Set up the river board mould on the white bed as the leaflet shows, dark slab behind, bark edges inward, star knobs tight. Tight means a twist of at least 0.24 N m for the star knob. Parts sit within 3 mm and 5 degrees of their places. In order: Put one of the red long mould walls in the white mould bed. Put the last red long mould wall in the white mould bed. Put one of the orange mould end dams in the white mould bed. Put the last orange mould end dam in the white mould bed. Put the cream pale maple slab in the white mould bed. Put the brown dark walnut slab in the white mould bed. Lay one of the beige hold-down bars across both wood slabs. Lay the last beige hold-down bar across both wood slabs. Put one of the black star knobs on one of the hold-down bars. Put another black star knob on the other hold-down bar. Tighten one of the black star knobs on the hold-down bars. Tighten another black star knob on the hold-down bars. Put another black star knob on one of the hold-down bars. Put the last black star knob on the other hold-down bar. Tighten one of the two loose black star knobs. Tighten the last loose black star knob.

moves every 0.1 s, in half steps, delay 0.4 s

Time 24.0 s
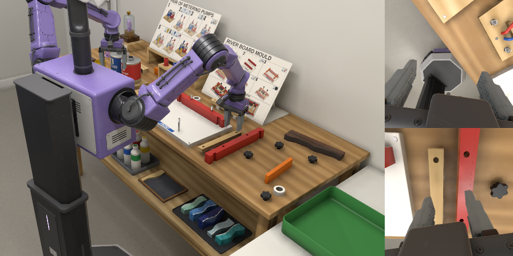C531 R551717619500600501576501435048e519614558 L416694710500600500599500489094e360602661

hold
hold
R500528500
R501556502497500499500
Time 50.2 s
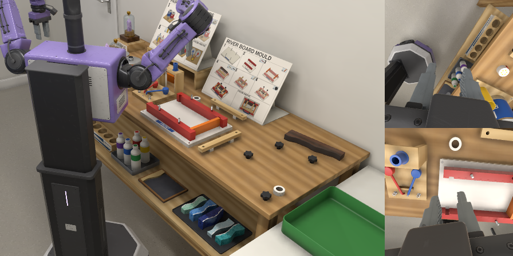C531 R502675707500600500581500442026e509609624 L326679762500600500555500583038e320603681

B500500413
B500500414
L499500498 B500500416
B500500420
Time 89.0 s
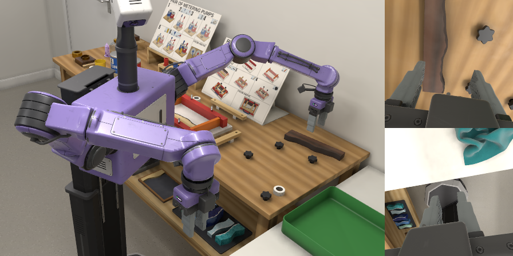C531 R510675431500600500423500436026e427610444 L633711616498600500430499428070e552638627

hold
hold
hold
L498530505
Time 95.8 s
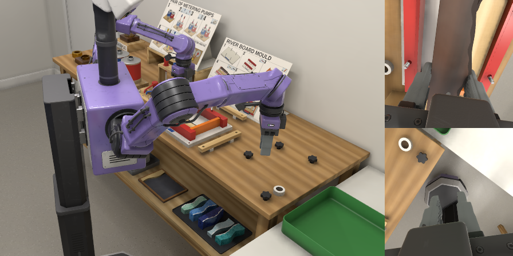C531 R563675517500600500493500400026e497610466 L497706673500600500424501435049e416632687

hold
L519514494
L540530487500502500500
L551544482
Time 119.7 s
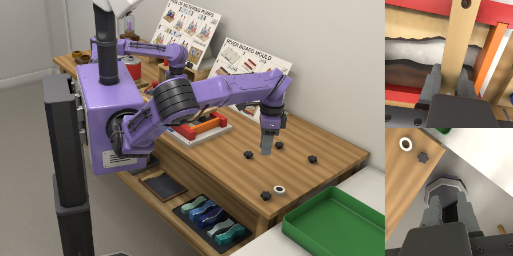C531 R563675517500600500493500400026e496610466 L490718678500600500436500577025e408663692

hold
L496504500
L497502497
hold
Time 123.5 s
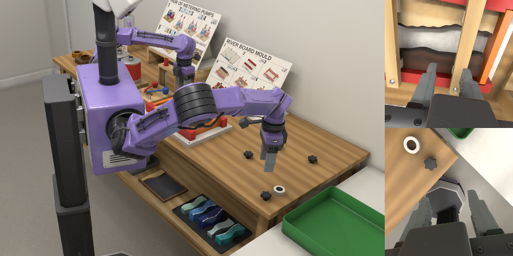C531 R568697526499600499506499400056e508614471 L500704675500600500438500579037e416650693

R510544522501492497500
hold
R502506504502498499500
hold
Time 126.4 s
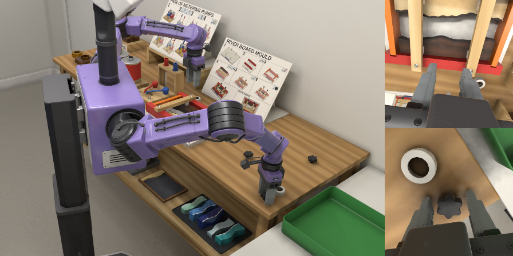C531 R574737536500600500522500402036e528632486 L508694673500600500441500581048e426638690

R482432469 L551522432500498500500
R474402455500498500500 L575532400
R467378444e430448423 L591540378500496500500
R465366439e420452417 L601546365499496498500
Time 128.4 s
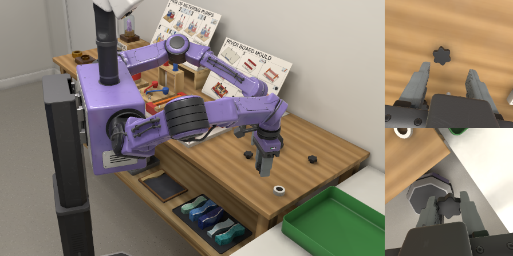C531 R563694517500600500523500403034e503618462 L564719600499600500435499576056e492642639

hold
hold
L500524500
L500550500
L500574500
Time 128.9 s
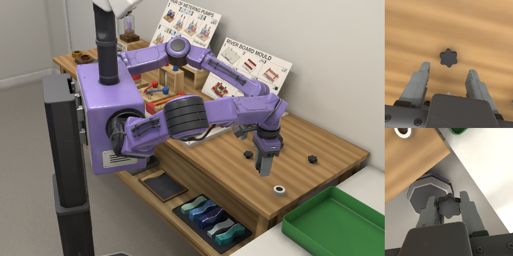C531 R563694517500600500523500403034e503618462 L565720598500600500435500576056e493644636

L500580500
L500574500
L500560500
L499540498
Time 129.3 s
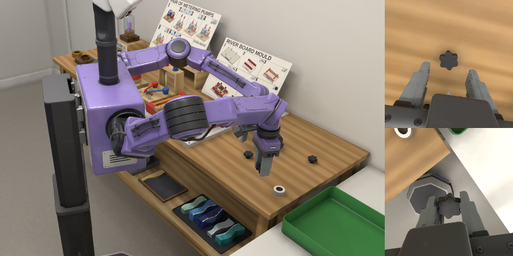C531 R563694517500600500523500403034e503618462 L565724598500600500435500576056e494645636

hold
hold
hold
hold
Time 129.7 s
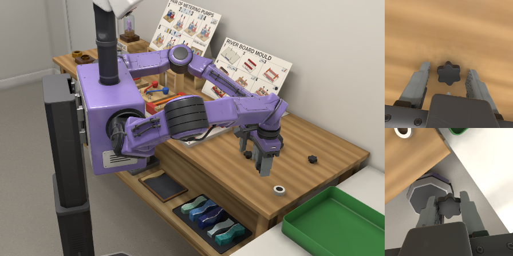C531 R563694517500600500523500403034e503618462 L565735598500600500435500576056e495651635

hold
L501500502499500498460
L501500502500500500460
L500498500500500500460
L498500501500500500490
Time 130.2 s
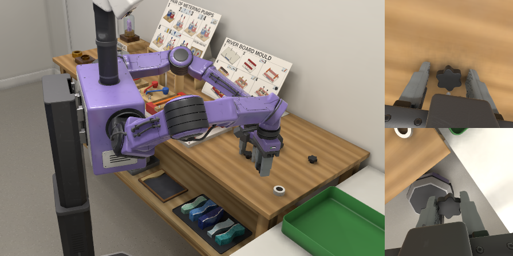C531 R563694517500600500523500403034e503618462 L565737598500600500435500576056e495653634

L497496503500488500490e499500507
L498490510500466500490
L495482518500436500500
L493474525500408500500
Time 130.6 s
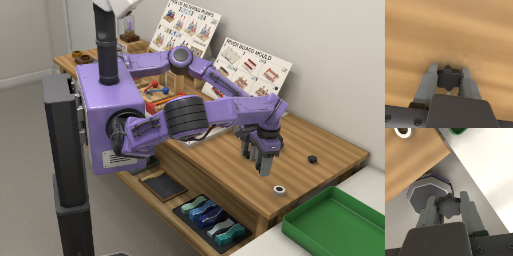C531 R563694517500600500523500403034e503618462 L565737598500600500435500576033e495653634

L491468530500388500500
L488464533500374500500
L489464535500368500500e485448506
L489464535500364500500e483448505
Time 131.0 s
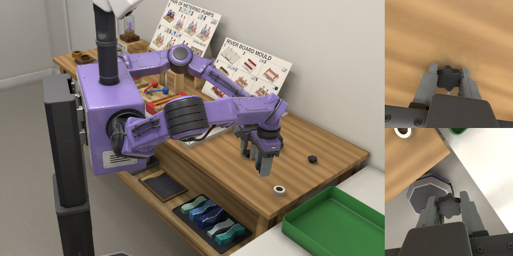C531 R563694517500600500523500403034e503618462 L565735600500600500422500562033e495651635

L489464535501364502500
L489464535501364502500
L488464533501364502500
L489464535500364500500
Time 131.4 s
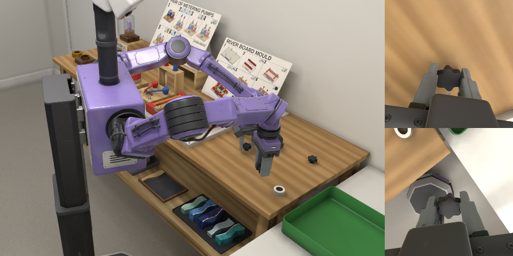C531 R563694517500600500523500403034e503618462 L563730604501600500400501502033e493643636

L489464535500364500500
L489464535500364500500
L489464535500364500500e480458485
L489464535500364500500
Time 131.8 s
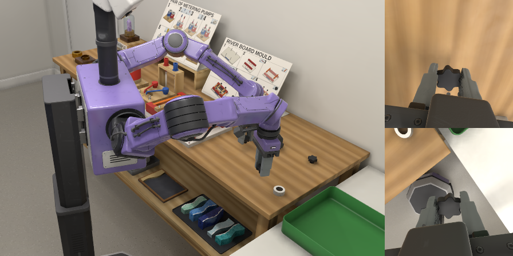C531 R563694517500600500523500403034e503618462 L562725610500600501423500436033e490636636

L489464535500364500500
L488464533500364500500
L490464533500364500500
L489464535500364500500
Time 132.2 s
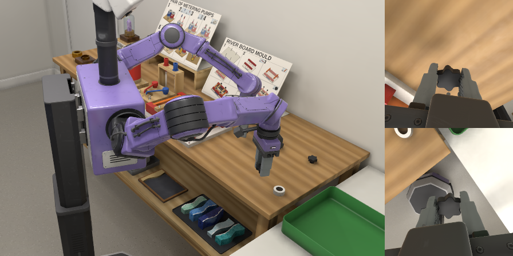C531 R563694517500600500523500403034e503618462 L560719615500600500484500401033e487628633

L489464535500366500500
L489464535500370500500
L491468530500382500500
L492474527500404500500
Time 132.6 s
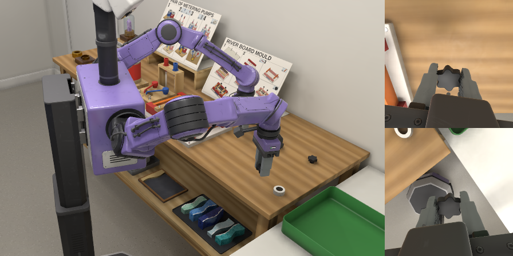C531 R563694517500600500523500403034e503618462 L559714620500600500553500415033e484622630

L495480518500432500500
L497488512500460500500
hold
hold
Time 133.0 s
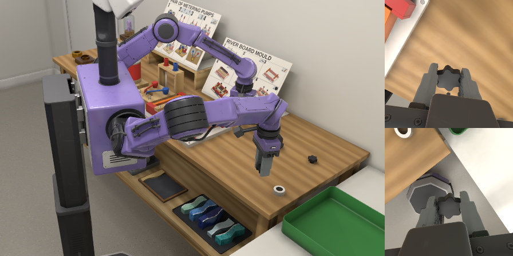C531 R563694517500600500523500403034e503618462 L557709625500600500594500467033e482618625

hold
hold
hold
B500500503
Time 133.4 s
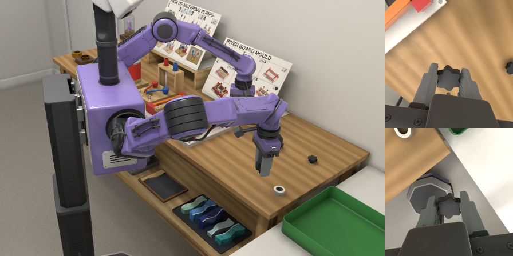C531 R563694517500600500523500403034e503618462 L557707627500600500599500489033e481617623

B502500513
L500500500 B504500527
B506500542
R502500506 L501502506 B508500554
R501500506 B510501564
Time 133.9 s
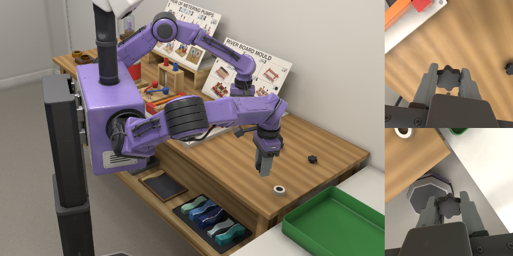C531 R563694517500600500524500403034e503618462 L556707628500600500600500490033e481617623

L498500505500498500500 B511501571
B511501576
R499498503 B511501578
B512501577
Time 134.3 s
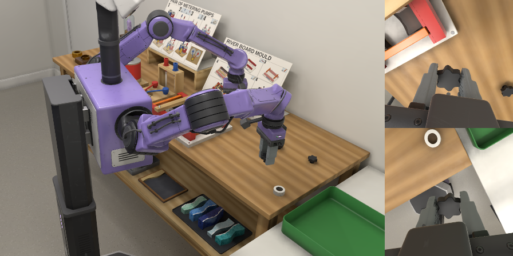C531 R569694536500600500536500407034e515618471 L549707644500600500600500503033e475617629

B511501573
B510501566
R499500498 B508501557
L498498496 B507500545
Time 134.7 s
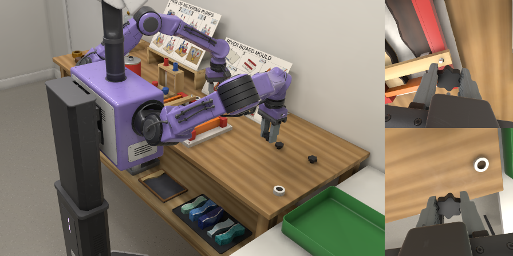C531 R575694569500600500555500417034e535618494 L531707671500600500597500525033e463616640

L500498496 B505500532
R500500496 B503500518
R502500495
L503498497
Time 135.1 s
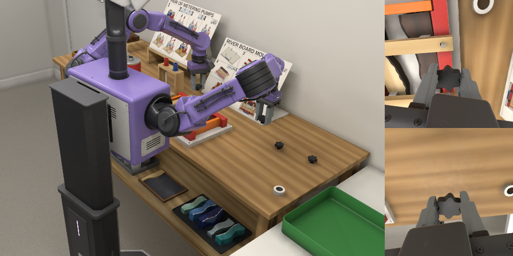C531 R574694598500600500570500428034e549617518 L512707690500600500591500542033e450616647

hold
hold
hold
hold
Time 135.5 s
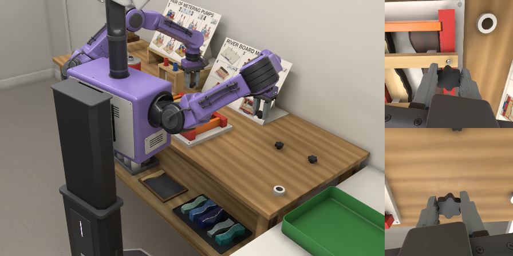C531 R573694605500600500573500431034e553618526 L507707693500600500588500547033e446616648

R485502506500480500500
R466504512500456500500
R442508523500422500500e514516507
R427510532500396500500e521522513
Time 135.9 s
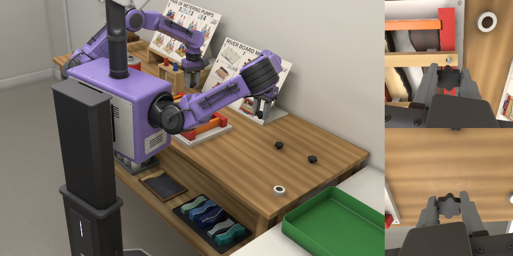C531 R573694604500600500573500431034e553618526 L508707693500600500589500547033e446617648

R414512537500376500500e524526520
R408514540501366502500e524524526
R406514539501362502500e521522534
R406514539501360502500e520520541
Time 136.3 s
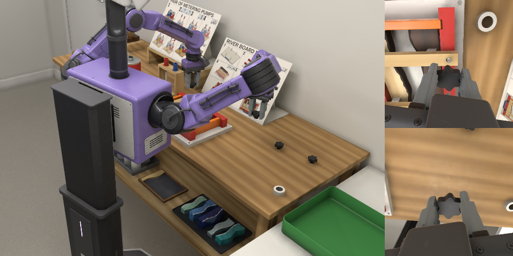C531 R568695606500600500587500451034e553618526 L508707693500600500589500546033e446617648

R404514539503360501500e518520547
R405514541503358501500e516518552
R405514541503358501500e514518557
R406514540501358502500e512518564
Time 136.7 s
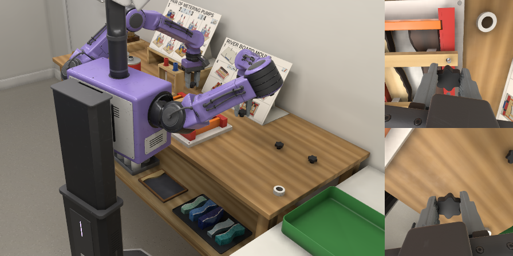C531 R554697612500600499598500518034e557622530 L508707693500600500589500546033e446616648

R406514539501358502500e510520568
R406514539501358502500e508522573
R404514539501358502500e505524576
R404514539501358502500e502526580
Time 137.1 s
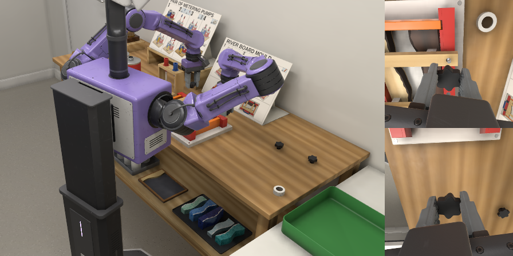C531 R540699618500600500560500580034e559624538 L508707693500600500589500546033e446617648

R404514539501358502500e497528584
R405514541501358502500e493532586
R405516541501358502500e490536589
R403516542501360502500e486540589
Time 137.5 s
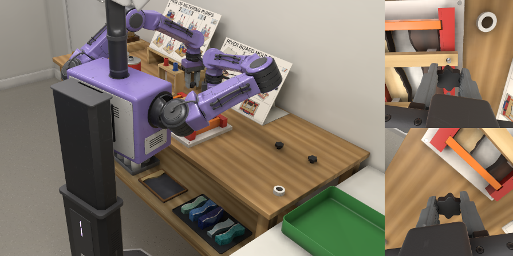C531 R526701624500600499489501599034e560627549 L508707693500600500589500546033e446617648

R404514539503364501500e482542589
R409514537501372502500e477544584
R424510531501392502500e478538570
R441510525501416502500e482532554
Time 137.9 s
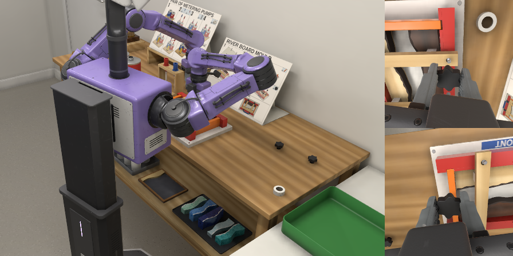C531 R512704630500600499424501565034e560631562 L508707693500600500589500546033e446617648

R461506517501448502500e485522537
hold
hold
hold
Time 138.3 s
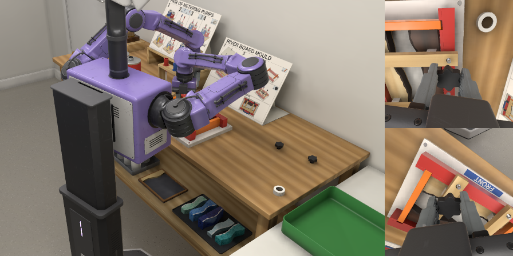C531 R498706636500600499400500506034e556637575 L508707693500600500589500546033e446617648

hold
hold
R501518497
R502536495 L500504500
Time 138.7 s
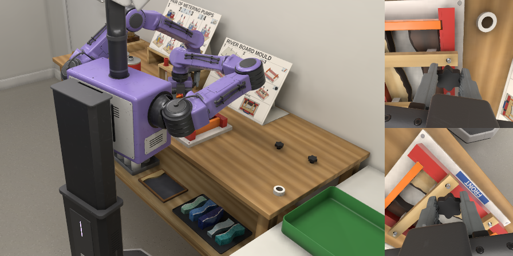C531 R495706637500600500401500489034e555640579 L508707693500600500589500546033e446617648

R502548495 L501528497
R501548497 L503554497e510520513
R499540498 L503558497e506522519
R500530500 L501546497e502518521
R500520500 L500528500
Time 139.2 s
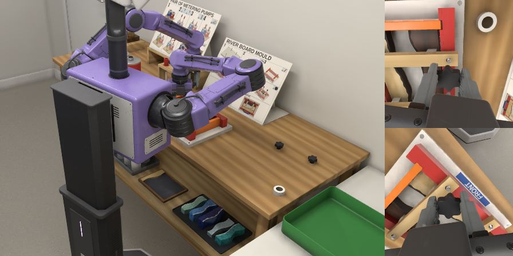C531 R495709637500600500401500489034e555641580 L508707693500600500589500546033e446617648

R499514498 L500518500
R499510498 L500510500
R500508500 L500508500
hold
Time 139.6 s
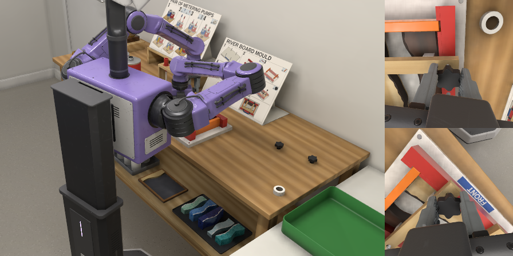C531 R495715637500600500401500489034e556644581 L508715693500600500589501546033e448619651

hold
hold
R500504500500544500500e496488500 L500504500500550500500
R500504500500592500500 L500504500500598500500
R500504500500632500500e482452499 L500504500500642500500
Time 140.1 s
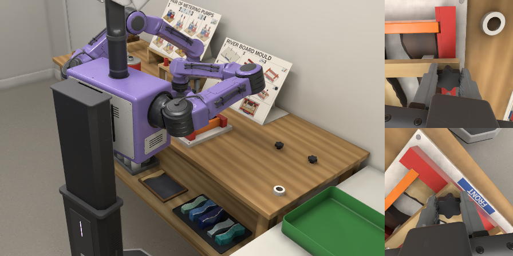C531 R495716637500600500401500489034e556645581 L508716693500600500589500546033e448620652

R500504500500650500500 L500504500500660500500
R500504500500656500500e474442500 L500504500500668500500
R500504500500658500500 L500504500500670500500
R499504498500658500500e467438499 L500504500498670501500
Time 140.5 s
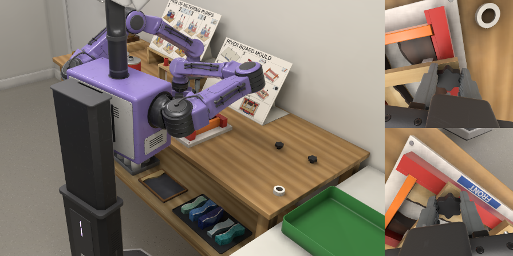C531 R495716637500600500401500513034e555644581 L508716693500600500598500521033e447621653

R499504498500660500500 L500504500498670501500
R499504498500660500500e457438501 L500504500498670501500e462532553
R499504498500660500500 L500504500498670501500
R499504498500660500500 L500504500498672501500
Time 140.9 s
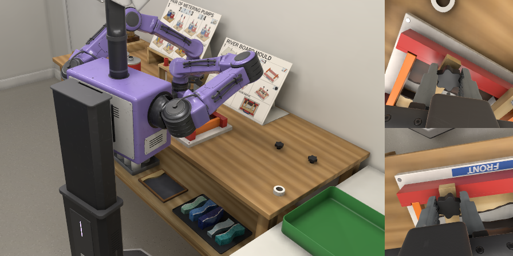C531 R495716637500600500441500581034e552635580 L508717693500600500580500440033e442622660

R499504498498660501500e441438499 L500504500498672501500
R499504498498660501500 L500504500500672500500
R499504498498660501500e433444501 L500504500500670500500
R499504498498660501500 L500504500500670500500e475548539
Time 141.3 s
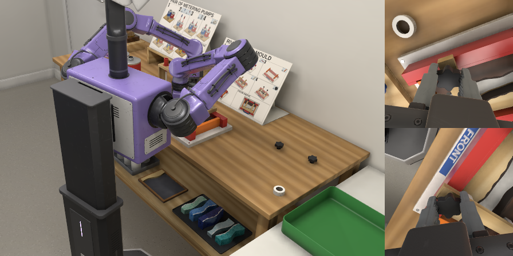C531 R495716637500600500519500598034e546625580 L508717693500600500504500400033e436626667

R499504498500660500500 L500504500500670500500
R499504498500660500500 L500504500500672500500
R499504498500660500500e415456500 L500504500500672500500
R497504499500660500500 L500504500500672500500
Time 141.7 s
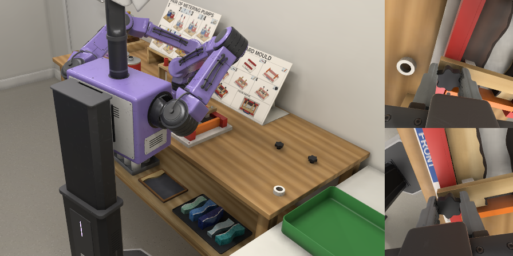C531 R495716637500600500585500552034e536615580 L508717693500600500425500434033e432631674

R497502499500660500500 L500504500500670500500e486550523
R497500499500658500500 L500500500500670500500
R497496499500658500500e417476494 L500496500500670500500
R498494501500660500500e437482495 L500494500500672500500
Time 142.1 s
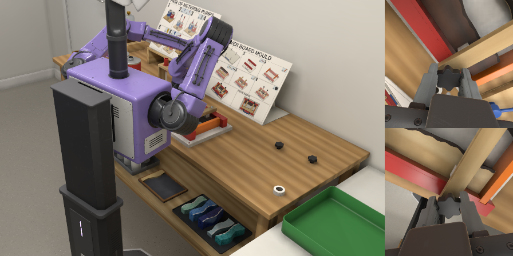C531 R495717637500600500596500472034e524607579 L508717693500600500402500518033e429638678

R498492501501652502500e465490494 L500492500500664500500
R498492501500614500500e485494496 L500492500500622500500
R498492501500568500500 L500492500500572500500
hold
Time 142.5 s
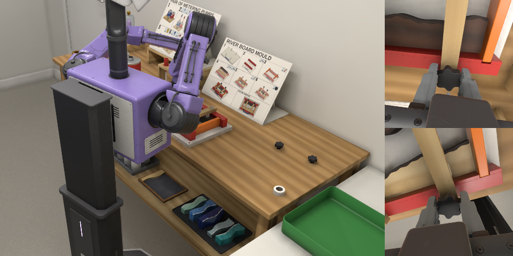C531 R495717637500600500545500411034e511602579 L508717693500600500451500587033e426645682

hold
hold
hold
R498492501500500500510 L500492500500500500510
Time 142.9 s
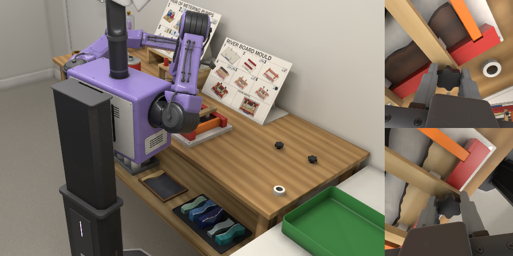C531 R495717637500600500488500401034e506601579 L508717693500600500511500599033e425650683

hold
R499492498
hold
R501502497500492500500 L500502500500492500500
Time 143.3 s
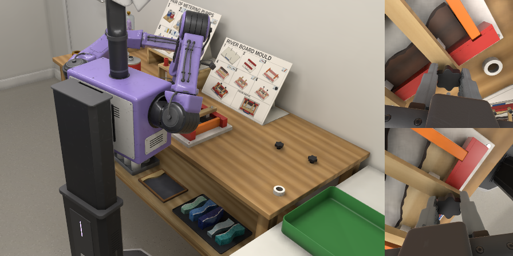C531 R495717637500600500485500401034e506601579 L508717693500600500514500599036e425650683

R501506497500450500500 L500506500500452500500
R499510498500402500500 L499506498500404500500e507482495
R499508498500362500500 L499506498500366500500
R500506500501344502500e593532508 L500504500500346500500
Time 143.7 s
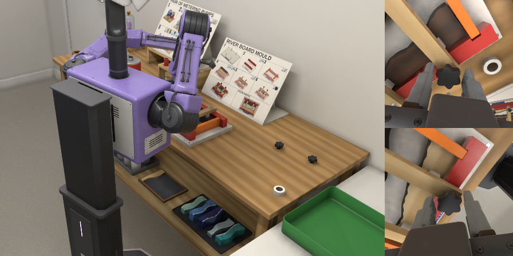C531 R495715637500600500485500401044e506601578 L508716693500600500514500599043e425650683

R503502501501336502500 L500502500501338502500
R503502501500334500500e600546505 L500500500501336502500e513460484
R501500502500332500500 L500500500501334502500
R500500500500332500500 L500500500500334500500
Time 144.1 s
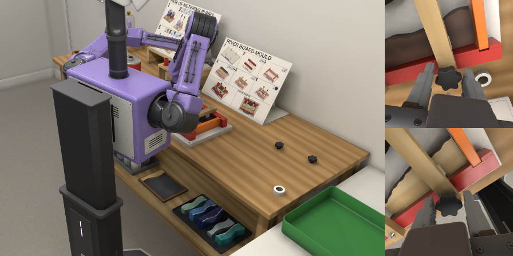C531 R495716636500600500533500406044e512603579 L508717693500600500468500595043e426648683

R500500500500332500500e584560503 L500500500500334500500
R500500500500332500500 L500498500500334500500
R500500500502332499500e575568502 L500498500500334500500e519460472
R501500502500334500500 L500498500500334500500
